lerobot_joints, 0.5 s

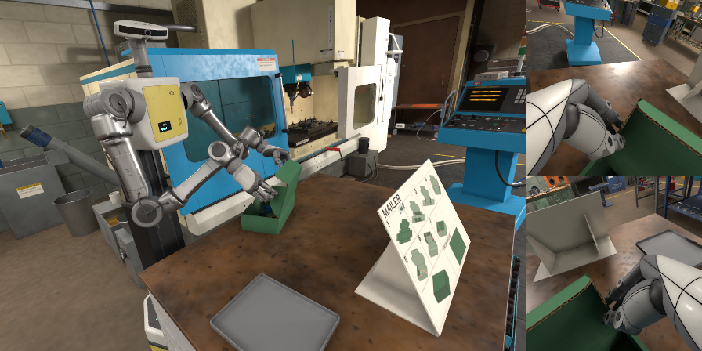R joints 12 10 -32 118 -18 -87 108, 604 -124 1025, 51 49 -71, 55 -82 -16, 8, tips 16 38 135, 25 65 138, 6 59 136, -11 55 130. L joints 24 24 -48 117 -8 -88 127, 614 81 1026, 47 -52 -71, -63 -76 15, 8, tips 17 -40 134, 25 -67 138, 6 -61 136, -12 -52 131. Torso joints 875. Base. Camera 867 -887 1404, -33 87 -36, 94 32 -9
{"right_j1.pos": 12.3, "right_j2.pos": 9.7, "right_j3.pos": -31.6, "right_j4.pos": 117.9, "right_j5.pos": -18.3, "right_j6.pos": -86.7, "right_j7.pos": 108.0, "right_grip.pos": 8, "right_thumb_x.pos": 16.4, "right_thumb_y.pos": 38.2, "right_thumb_z.pos": 135.0, "right_index_x.pos": 25.4, "right_index_y.pos": 65.4, "right_index_z.pos": 138.5, "right_middle_x.pos": 6.1, "right_middle_y.pos": 59.4, "right_middle_z.pos": 136.4, "right_ring_x.pos": -11.4, "right_ring_y.pos": 55.3, "right_ring_z.pos": 130.3, "left_j1.pos": 24.0, "left_j2.pos": 23.8, "left_j3.pos": -48.2, "left_j4.pos": 116.9, "left_j5.pos": -8.4, "left_j6.pos": -88.2, "left_j7.pos": 126.7, "left_grip.pos": 8, "left_thumb_x.pos": 16.8, "left_thumb_y.pos": -40.2, "left_thumb_z.pos": 134.2, "left_index_x.pos": 24.8, "left_index_y.pos": -67.3, "left_index_z.pos": 138.4, "left_middle_x.pos": 6.4, "left_middle_y.pos": -61.2, "left_middle_z.pos": 136.4, "left_ring_x.pos": -11.5, "left_ring_y.pos": -52.4, "left_ring_z.pos": 130.9, "t1.pos": 874.8, "forward.pos": 0.0, "left.pos": 0.0, "turn_left.pos": 0.0}

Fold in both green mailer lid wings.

{"right_j1.pos": 11.9, "right_j2.pos": 13.8, "right_j3.pos": -32.4, "right_j4.pos": 121.0, "right_j5.pos": -10.0, "right_j6.pos": -83.5, "right_j7.pos": 105.8, "right_grip.pos": 8, "right_thumb_x.pos": 16.4, "right_thumb_y.pos": 37.2, "right_thumb_z.pos": 135.0, "right_index_x.pos": 25.2, "right_index_y.pos": 66.9, "right_index_z.pos": 138.1, "right_middle_x.pos": 6.1, "right_middle_y.pos": 60.3, "right_middle_z.pos": 136.9, "right_ring_x.pos": -11.4, "right_ring_y.pos": 56.8, "right_ring_z.pos": 130.3, "left_j1.pos": 23.0, "left_j2.pos": 26.5, "left_j3.pos": -47.9, "left_j4.pos": 119.6, "left_j5.pos": -2.7, "left_j6.pos": -82.1, "left_j7.pos": 123.2, "left_grip.pos": 10, "left_thumb_x.pos": 16.7, "left_thumb_y.pos": -39.6, "left_thumb_z.pos": 133.4, "left_index_x.pos": 24.6, "left_index_y.pos": -69.1, "left_index_z.pos": 138.3, "left_middle_x.pos": 6.4, "left_middle_y.pos": -62.2, "left_middle_z.pos": 136.4, "left_ring_x.pos": -11.5, "left_ring_y.pos": -54.5, "left_ring_z.pos": 130.8, "t1.pos": 874.5, "forward.pos": 0.1, "left.pos": 0.0, "turn_left.pos": 0.0}
